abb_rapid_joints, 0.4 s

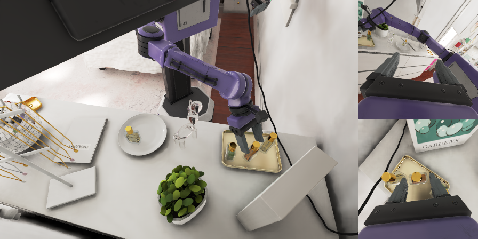R joints 95 23 76 48 70 61 9, 782 -217 82, 57 4 -82, 7 -100 0, 58. L joints 145 95 45 141 154 45 -61, 348 107 290, 10 -99 -7, -93 -11 35, 94. Torso joints 664. Camera 918 -541 619, -53 27 -80, 53 85 -7
T_ROB_R: MoveAbsJ [95.0,23.3,76.2,48.5,70.4,60.8,9.5], vmax, fine, tool0;
T_ROB_R: g_MoveTo 57.6;
T_ROB_L: MoveAbsJ [144.6,95.4,45.4,140.8,154.3,45.5,-60.6], vmax, fine, tool0;
T_ROB_L: g_MoveTo 94.0;
Set_torso [664.3];

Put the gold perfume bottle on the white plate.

T_ROB_R: MoveAbsJ [92.1,19.5,77.2,41.2,72.0,58.9,6.5], vmax, fine, tool0;
T_ROB_L: MoveAbsJ [144.6,95.4,45.3,140.8,154.3,45.5,-60.6], vmax, fine, tool0;
